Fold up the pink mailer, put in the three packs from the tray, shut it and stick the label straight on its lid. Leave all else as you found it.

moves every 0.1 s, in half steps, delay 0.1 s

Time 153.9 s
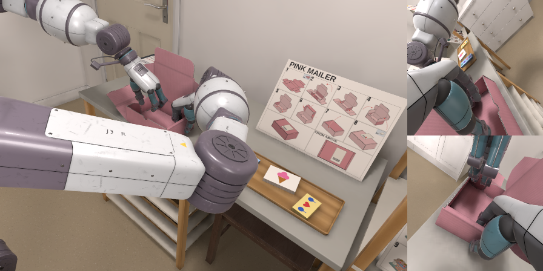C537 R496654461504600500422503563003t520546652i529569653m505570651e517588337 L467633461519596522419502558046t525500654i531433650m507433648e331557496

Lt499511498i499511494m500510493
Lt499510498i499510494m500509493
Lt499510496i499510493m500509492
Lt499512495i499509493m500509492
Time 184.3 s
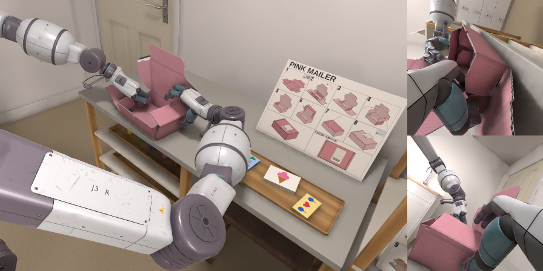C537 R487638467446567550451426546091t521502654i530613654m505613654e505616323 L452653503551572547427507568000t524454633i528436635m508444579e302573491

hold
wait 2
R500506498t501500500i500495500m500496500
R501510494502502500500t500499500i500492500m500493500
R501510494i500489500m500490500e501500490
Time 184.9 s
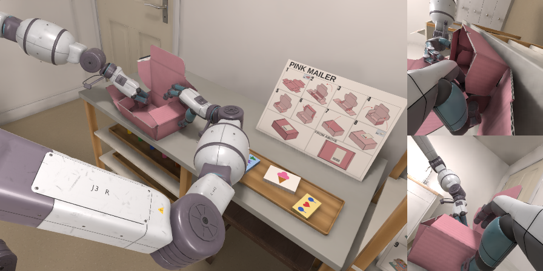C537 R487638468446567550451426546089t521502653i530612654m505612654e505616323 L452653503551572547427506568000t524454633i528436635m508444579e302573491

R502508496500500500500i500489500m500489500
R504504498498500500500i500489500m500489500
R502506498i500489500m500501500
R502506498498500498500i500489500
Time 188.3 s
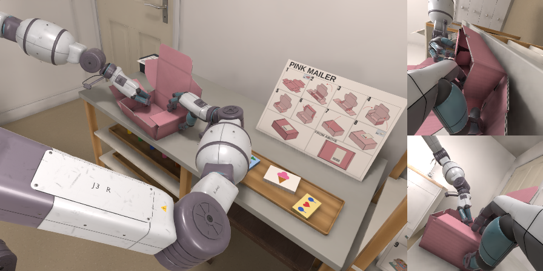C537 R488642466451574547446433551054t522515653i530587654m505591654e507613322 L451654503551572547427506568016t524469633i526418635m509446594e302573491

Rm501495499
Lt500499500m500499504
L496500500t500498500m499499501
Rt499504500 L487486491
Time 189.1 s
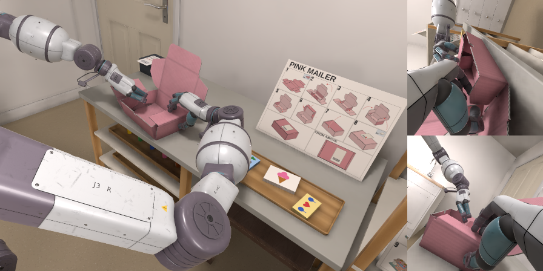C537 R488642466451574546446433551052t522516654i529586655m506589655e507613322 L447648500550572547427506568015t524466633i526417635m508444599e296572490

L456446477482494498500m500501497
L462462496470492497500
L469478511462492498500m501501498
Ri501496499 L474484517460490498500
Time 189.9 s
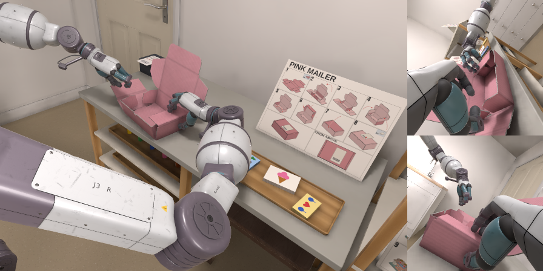C537 R488642466451574546446433551051t522516654i530585655m506589655e507613322 L433635497549584522421533552013t524466633i526418635m508446593e279569485

L480494516462486498500e483508490
L484494516462484498500
L488496517464484500500
L492502515466482502500
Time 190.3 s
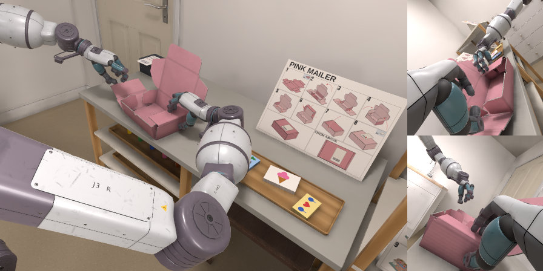C537 R488642466451574546446433551051t522516654i530585655m506589655e507613322 L429632500550587503418546534013t524466633i526418635m508446593e276572482

L498502516468480502500
L501506512467478504500
L505506513467476504500
L505506513469476505500
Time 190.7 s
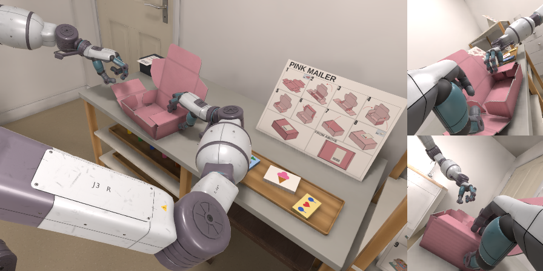C537 R488642466451574546446433551051t522516654i530585655m506589655e507613322 L428633502549587489414550510013t524466633i526418635m508446593e275572482

L505508513469476505500e505486507
L505508513469476505500
Rt500503500 L504508515469476507500
L506506515469478507500
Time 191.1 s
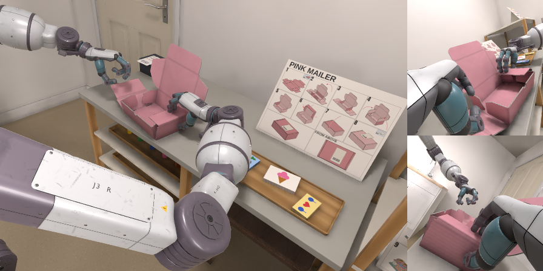C537 R488642466451574546446433551051t522516654i530585655m506589655e507613322 L428634504548584477413546484013t524466633i526418635m508446593e276570483

Rm499496499 L505508513469478505500
L505510513469476505500
L503510512469476507500
L505506513469476507500
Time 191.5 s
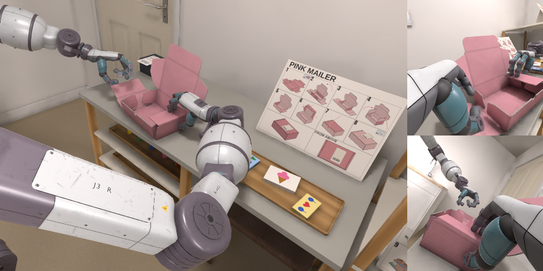C537 R488642466451574546446433551051t522516654i530585655m506589655e507613322 L429635506549581467415537464013t524466633i526418635m508446593e278567484

L505508513469476507500
L505508513469476505500
L503510512469476505500
L503510512469476507500e513480508
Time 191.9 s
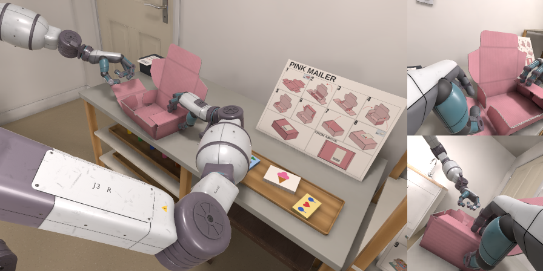C537 R488642466451574546446433550050t522516654i530585655m505589655e507613322 L431636508553573457423521440013t524466633i526418635m508446593e280563486

L505508513471478507500
L503508510473480505500
L501506506481486504500
L502504504492492503500
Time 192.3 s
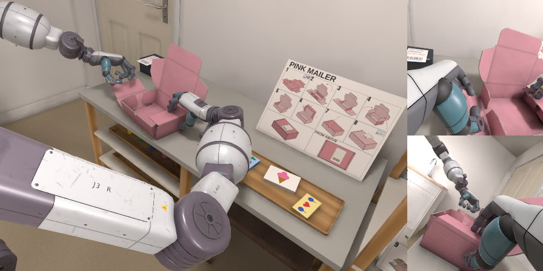C537 R488642466451574546446433551050t522516654i530585655m505589655e507613322 L431638510557566451433504426013t524466633i526418635m508446593e283559488

hold
L500500500500500500500
hold
L500502500
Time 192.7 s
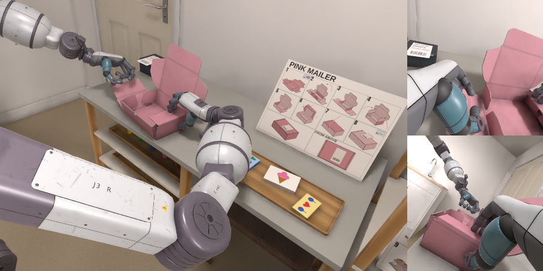C537 R488642466451574546446433550050t522516654i530585655m505589655e507613322 L431638510558565451435500424013t524466633i526418635m508446593e284556488

hold
Lt500502502i500497502m500500501
Lt500516513i498479507m499496512
Lt500543517i500452506m498466540
Lt497565502i503442499m497427542
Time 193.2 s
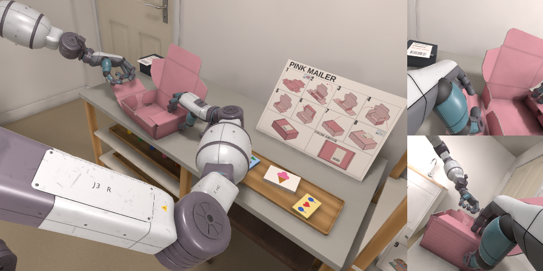C537 R488642466451574546446433551050t522516654i530585655m505589655e507613322 L431638510558564451435500424021t524470638i525411639m508445597e284557488

Lt495558487i506454492m499407523
Lt497535482i505470488m500429499
Lt500515487i502484492
Lt501505494i501492495m500487494
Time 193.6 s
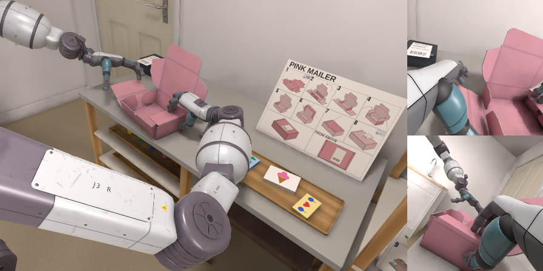C537 R488642466451574546446433551050t522516654i530585655m505589655e507613322 L431638510558564451435500424119t520539636i529348635m506353637e284557488

Lt501502497i500497498
L512508499500504500500
L534520500500510500500
L549534493500512500500
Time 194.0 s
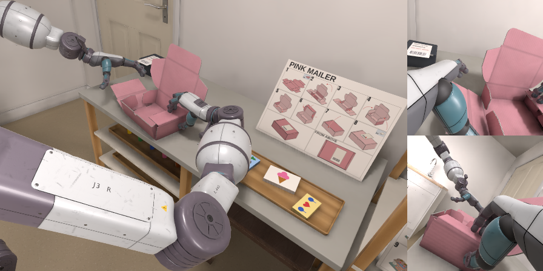C537 R488642466451574546446433551050t522516654i530585655m505588655e507613322 L432638510558564450435500424119t522545630i530340630m506340631e284558488

Rm501497499 L550540483500508500500
L543542475
L538540470500500500500
R500504498t499503499 L529536471
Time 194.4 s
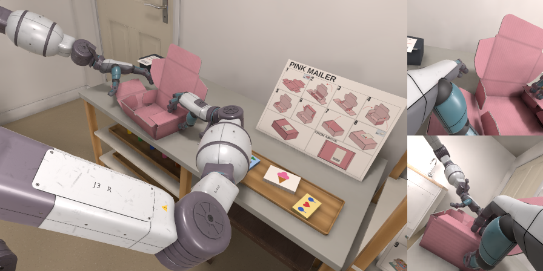C537 R488642466451574546446433551050t522516654i530585655m506588655e507613322 L441646507555564446430500429119t522545630i530340630m506340631e293566490

R502502498 L525528477
R502500498 L518524482
L516520484
L511516487
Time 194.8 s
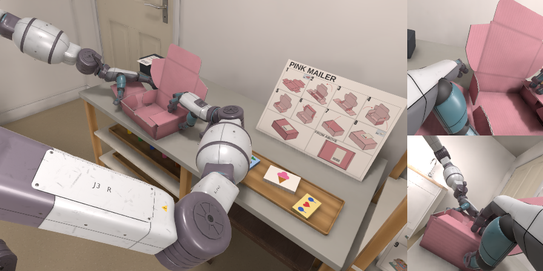C537 R488642465451574546446433551049t522517653i530585655m506588654e507613322 L447652502555564446430500428119t522545630i530340630m506340631e299569491

Rt500506500i500494499m500494499 L507506495
hold
hold
hold
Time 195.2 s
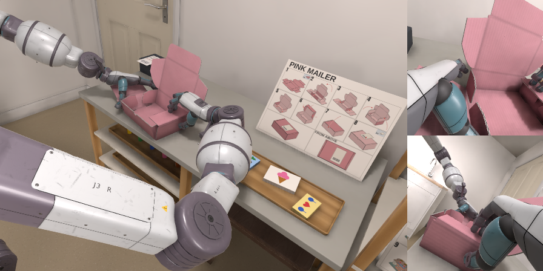C537 R488642465451574546446433551047t522517653i530583654m506587655e507613322 L448654500555564446430500428119t521545630i530340630m506340631e300570491

hold
hold
L500500498
L500498498
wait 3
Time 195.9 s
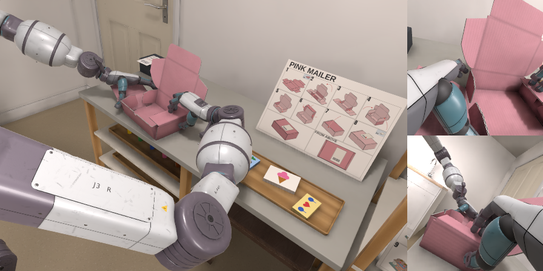C537 R488642465451574546446433551047t522517653i530583654m506586655e507613322 L448654500555564446430500428119t521545630i530340630m506340631e300569491

Lt500496503i500504504m500503504
Lt500493507i500507507m500507507
Rt501506500 Lt500490510i500510509m500510509
Lt501489509i500511509m500511509
Lt501489508i500511509m500511509
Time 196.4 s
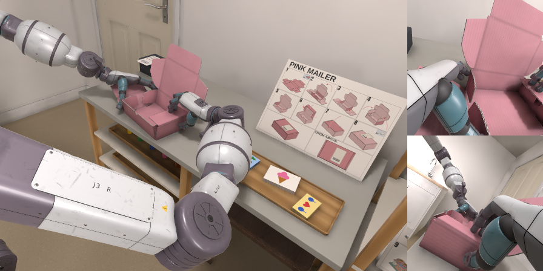C537 R488642465451574546446433551046t522518653i530582654m506586654e507613322 L448654500555564446430500429119t520538637i530348638m506348639e300569491

Lt501494505i500499499m500511508
Lt500501499i500503501m500499499
Lt500496500i500508502m500499497
Lt500489504i500514506m500501498
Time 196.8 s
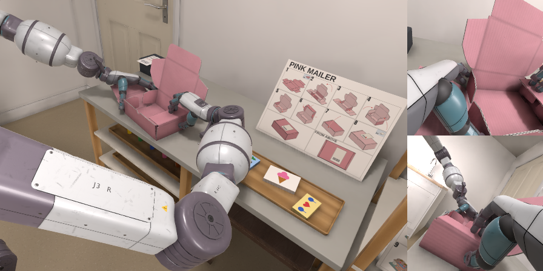C537 R489642465451574546446433551045t522518653i530582654m506585654e507613321 L448654500555564446430500428119t521534640i529351641m506356645e300569491

Lt501485507i500513505m500504500
Rt500506500i499495500m500496500 Lt501487506i500512505m500504501
Rt500506499 Lt501489505i500512505m500504502
Ri500495499m500497500 Lt501490505i499511506m500504503
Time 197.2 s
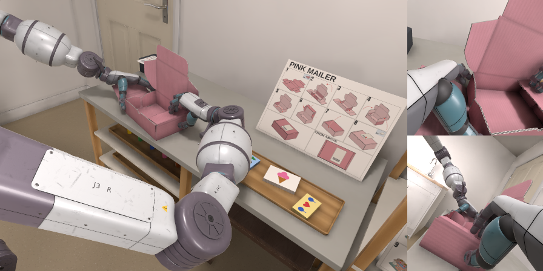C537 R489642465451574546446433551039t522521653i530579654m506581654e507613321 L448653500555564447430500428119t521525644i530359644m506359645e300569491

Rt500507499i500494499m500497500 Lt501489505i499512506m500504503
Ri500495499m500497500 Lt501487504i499514506m500504503
L502504496t501486504i499515506m500505503
Rt500506500i500498500 Lt500485503i499516506m500504502
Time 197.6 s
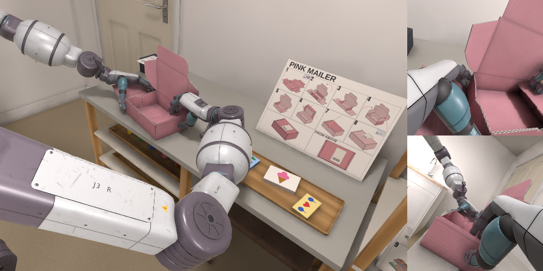C537 R489642465451574546446433551035t522521653i530576654m506577654e507613321 L448653500555564447431501428119t521523646i530359646m506365649e300569491

Rt499504500i500499500m500501500 L502502496t500485504i499518507m500504502
Rt499503500 Lt501486504i499519507
Ri500500499 Lt501484505m500503502
Rt499502500i500501500 Lt501488503
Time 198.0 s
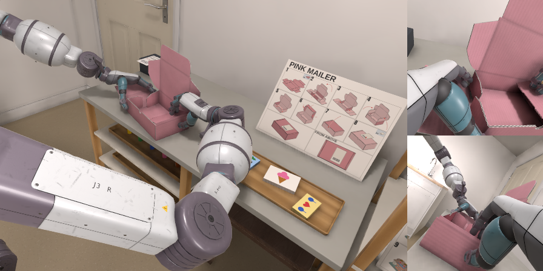C537 R489642465451574546446433551035t522521653i530576654m506578654e507613321 L448653500556564447431501428119t520515648i528365650m506369651e300569491

Lt501491502i502511504
Lt501495502i502510504m499500501
Lt501501500i502508503m499499500
Rt499502500 Lt501504499i502506503m499498500
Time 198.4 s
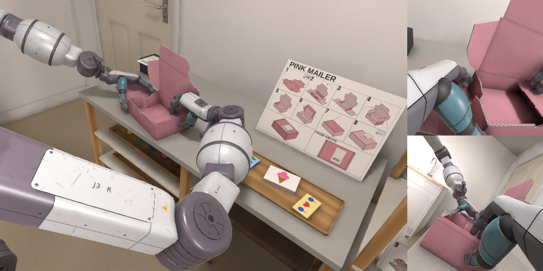C537 R489642465451574546446433551037t522520654i530577654m506578654e507613321 L448653500555564447431500428119t520513650i528365650m506370652e300568491

L503504494t501504499i502504502m500497500
Lt501504499i502503502m500496500
Lt501504498i502503501
Lt500504499i502499499m499493497
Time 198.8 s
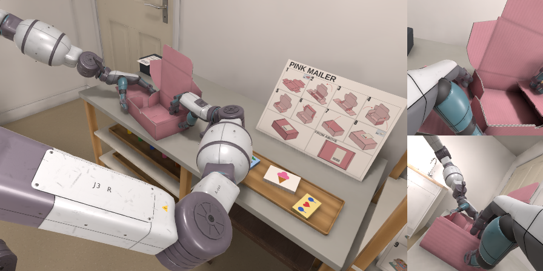C537 R489642465451574546446433551037t522520654i530577654m506578654e507613321 L448653500555564447431500428119t521518648i528363650m507368653e300568492

Lm499492497
Li503501500m499493497
Rm500501501 L502500498m498495498
Li504504501
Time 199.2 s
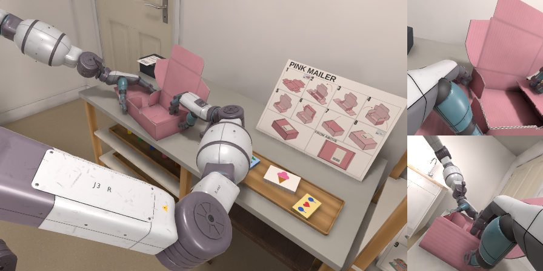C537 R489642465451574546446433551037t522520654i530577654m506578654e507613321 L448654500555564447431500428119t521522647i528359648m507361650e300568492

Lt500502499i504502500m498496498
Lt500506497i505499497m499493495
Lt503509495i505495494m499489491
Lt499511494i505491491m499488490
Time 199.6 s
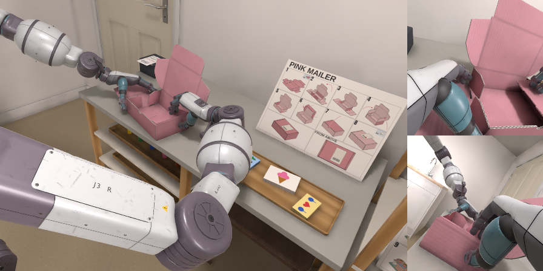C537 R489642465451574546446433551038t522520654i530577654m506579655e507613321 L448654500555564447431500428119t521526646i529358645m506356646e300568492

Lt497510492i504488488m499487488
Lt499509491i502486486m500489489
Lt501508491i499487488m501494494
Li497495498m501499499
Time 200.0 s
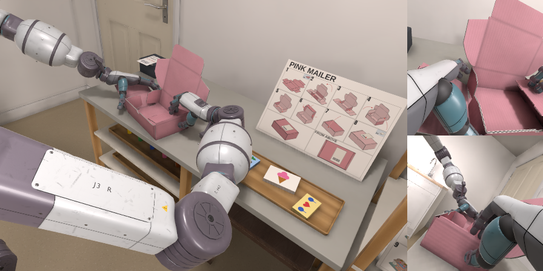C537 R489642465451574546446433551037t521521654i530578655m506579655e507613321 L449653499555564447430500428119t521539636i534343630m505340632e301569492

Lt500503496i497500503
Lt500502498
Li499502502
hold
hold
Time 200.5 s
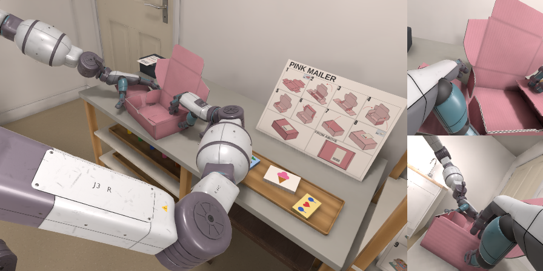C537 R489642465451574546446433551037t521521654i530578655m506579655e507613321 L448654499555564447430500428119t521544630i530341631m506341632e300569491

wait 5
L502500500
L508498505496504498500e500522496
L513496508494506495500
Rt500501500 L515496510493508493500
L515496510493506491500
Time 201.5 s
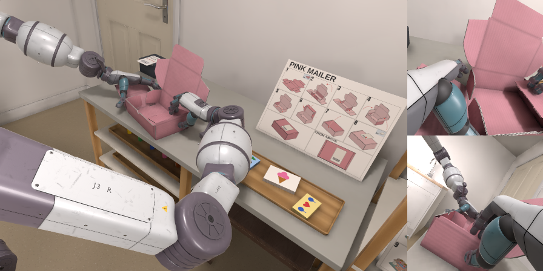C537 R489642465451574546446433551037t521521654i530578655m506579655e507613321 L450653500554563444429499430119t521544630i530341631m506341632e301572491

L514500504495506493500
L514502498496504496500
L513506493e507528493
L511510489
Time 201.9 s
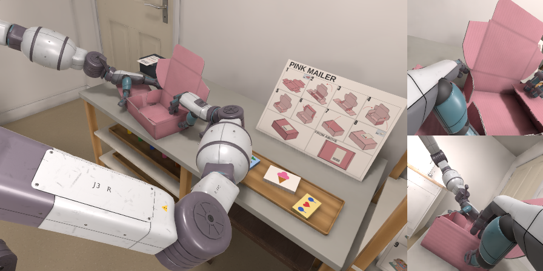C537 R489642465451574546446433551037t521521654i530578655m506579655e507613321 L452653501554558439425500434119t521544630i530341631m506341632e302581489

Lt501498501
hold
hold
Lt501498502
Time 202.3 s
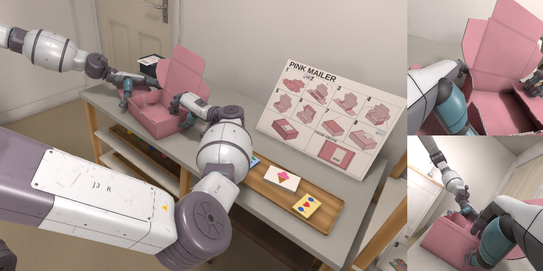C537 R489642465451574546446433551038t521520654i530578655m506579655e507613321 L453653500554558439425500434119t521544630i530341631m506341632e302583488

Lt501497502i500502502m500502502
Lt500494505i500505505m500505505
L502504496t500491509i500508508m500508508
Lt500488511i500510509m500510509
Li500506505m500511509
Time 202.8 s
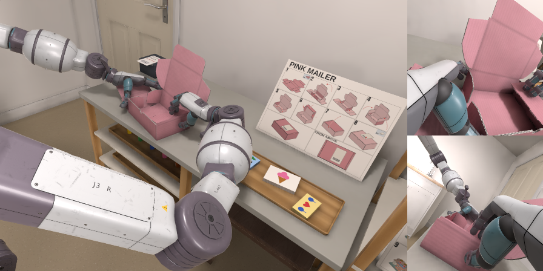C537 R489642465451574546446433551038t521520654i530578655m506579655e507613321 L453653500554558438425500434119t521541634i530346637m506347639e302584488

L502504496500500500500t501488508i500499498
L500504496t501487508i500498497m500505504
Lt501488507m500501501
Lt501495503i500507504m500503500
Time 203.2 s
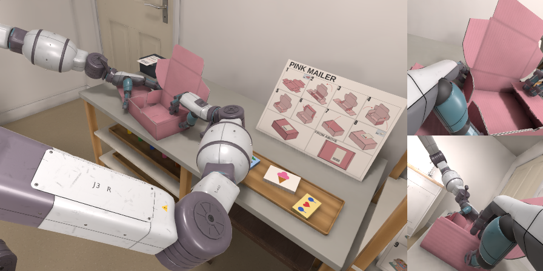C537 R489642465452574546446433551038t521519654i530577655m506579655e507613321 L453653500553558438424499435119t521532641i530345636m506354646e302584488

L502502498500500498500t500496500i500513507m500507501
Lt500490504i499517509m500510502
L500502498t500488505
Lt500488506i500511506m500510504
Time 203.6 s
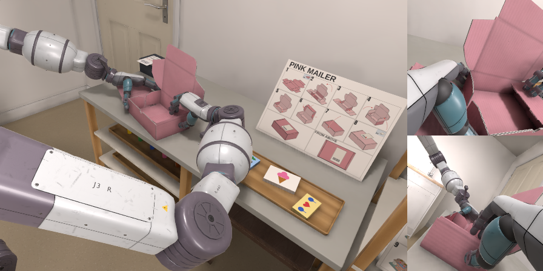C537 R489642465451574546446433551038t521520654i530578655m506579655e507613321 L453653500554557438425500434119t521529643i529356642m506359646e301585488

Lt500485506i500507504
Lm500509503
Lt500485505i500507504m501511504
Li500509504m501512504
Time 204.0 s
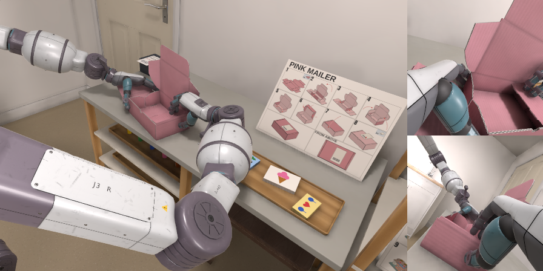C537 R489642465451574546446433551038t521520654i530578655m506579655e507613321 L453653500555557439425501434119t521524645i530358644m505360648e301585487

Lt501485504i500510504m501513504
Lt500487504i500508504m501512503
R498502502500502500500 Lt500490503i499506503m501510503
R498500502496510496500 Lt500492503i499505503m501509503
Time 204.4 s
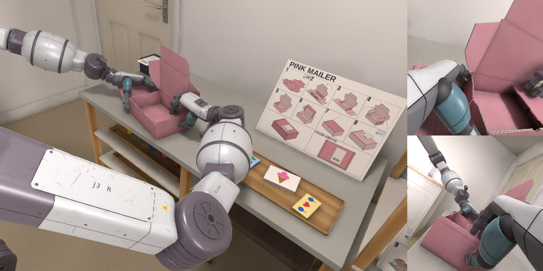C537 R489642465451574546446433551038t521520654i530578655m506579655e507613321 L453653501555557439425501433119t521524645i530358645m505361649e301585487

R496498504491518491500 Lt500494502i499504502m501507503
R493498505485520486500e527462473 Lt500496501i499503501
R493500507482518482500 Lt500498500i499502500m500507502
R493502509478512479500 Lt500500499i499501501m500506502
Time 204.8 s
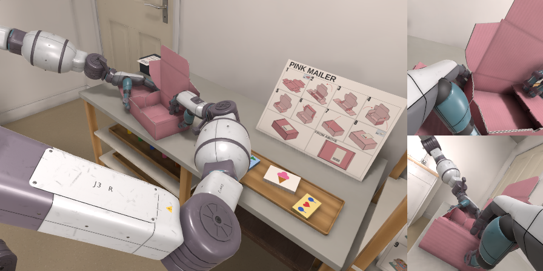C537 R488642466463581544448442562039t521519654i530577654m506579655e510609317 L453653500555557439425501434119t521523645i530357645m506360650e301585487

R493504509474504479500 Lt500501499m500506501
R495506509474500481500 Li500501501
R497506508480500484500 Lt500501500m500505501
R498504504489500491500 L500504496
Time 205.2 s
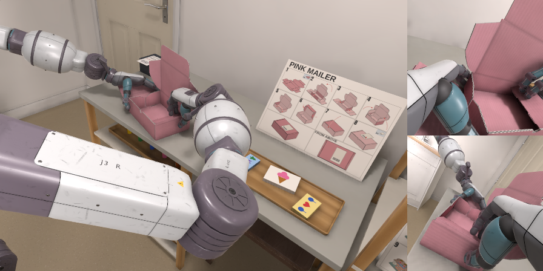C537 R487644467476592530443462573038t522520654i530577654m506579655e516597321 L453653500555557439425501434119t521525644i530356645m506361650e301585487

R500502502496500496500 Lm500506501
Lt500499500
hold
R500502502498500498500 Lm501506502
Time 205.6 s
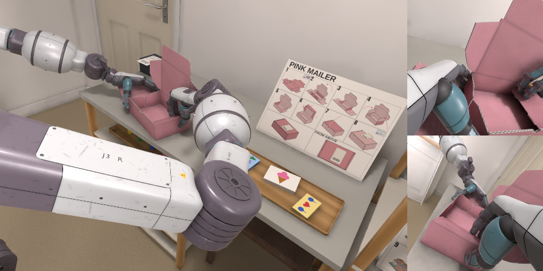C537 R488644467479594527442466574038t522520654i530577654m506579655e517594323 L453653500555557439425501434119t521526644i530356645m506361649e301585488

R498506504491500493500e506476517 Lt499498501i500502501
R495510506483500488500
R495514508476500481500
R493522507472500479500 Lm500505502
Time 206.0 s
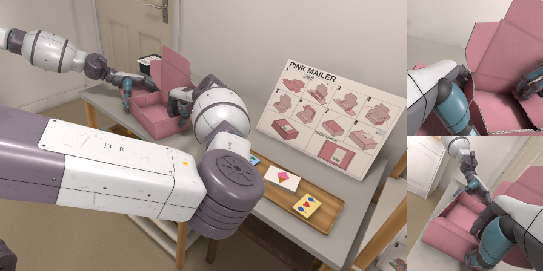C537 R487646467485597520441475577038t522520654i530577654m506579655e518590326 L453653500555557439425501434119t521525645i530356645m506361650e301585487

R495524508472500479500 Lt500499500
R495530506474500479500 Lt500500499i499502500m500505501
R493536507472498479500t500508500i500511500m500509500e493472562 Lt500501499i500501500m501505501
R497530508476498481500i500513500e494472558 Lm501504501
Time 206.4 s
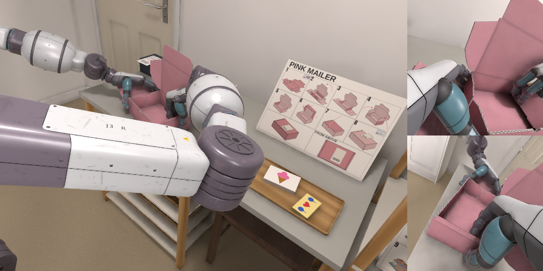C537 R487651467499600502439498579037t521521654i530578654m506579655e518584335 L453653500555557439425501434119t522526644i530355644m505360650e301585487

R499514506t500509500i500512500m500506500 Lt499497501i500502501m501507502
R498506502494500495500t500509499i500503500m500502500 Lt498494503i499504502m501508502
Rt500511498i500498500 Lt498492503i499506502m501509502
Rt500510498i500496500m500500499 Li499505502
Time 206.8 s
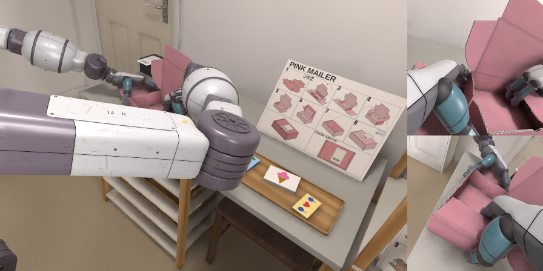C537 R487654468506600493439509579044t521524654i530590655m506587655e518580342 L453653500555557439425501434119t521525644i530355644m505360650e301585488

Rt500511498 Lt500495502i500504502m501508502
Rt500511498i500497500m500499500
Rt500509498i500501500m500502500
R496498500502498504500t500505498i500505500m500506500 Lt499496501i500503501m501507502
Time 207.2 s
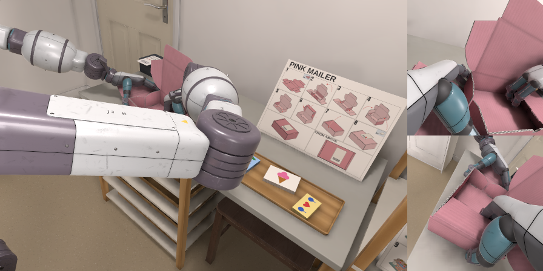C537 R487654467507600493440510579042t521525654i530587655m506587654e518580343 L453653500554557439425501434119t521525645i530356644m505360649e301585488

R494496497504500504500t500501499i500510500m500509500 Lt500497501m501506502
R494494499506500505500t500496499i500514500m500511500
R496494504506500505500t501491500i500516499m500511500 Lt500498501m501508502
R495494506506500505500t501487500i500512500m500511500
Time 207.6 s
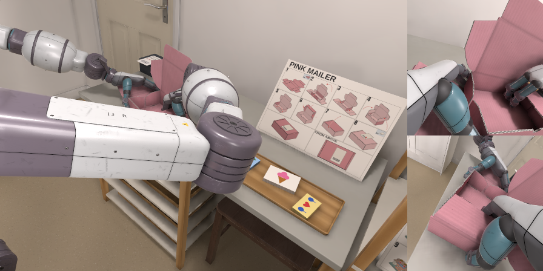C537 R486653467505600495439506579058t521520653i530600655m506598654e518580341 L453653500554557438425500434119t521525645i530356644m506360650e301585488

R496494504506500505500t501485500i500509500m500511500 Lt499498501
R498492504505500507500t501484499i500506500m500510500
R500490504507500507500t501487499m500506500
R498486504511500509500
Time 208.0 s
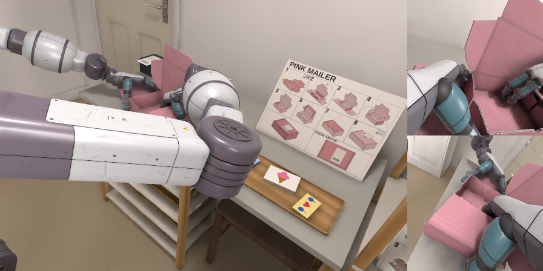C537 R486652468501600499439501579090t522501652i530612654m506612654e518582340 L453654500554557438425500434119t521526645i530356644m506361650e301585488

R498486502515500512500t500497500
R500484500519500514500t500500501
R502480498520500516500t499502501 Li499502501m500506501
R500476498524500519500t499504501
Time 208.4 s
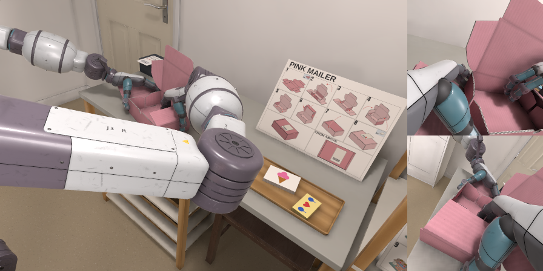C537 R485648469493599511439487579096t522496652i530613654m506613654e518585335 L453654500554557438425500434119t521526645i530356644m506361650e301585488

R500476498526500521500t499505501
R505478494528500523500t500505501e493538455
R505480494528500523500t500506501e487546456
R507482491528500523500t500506500e483554456
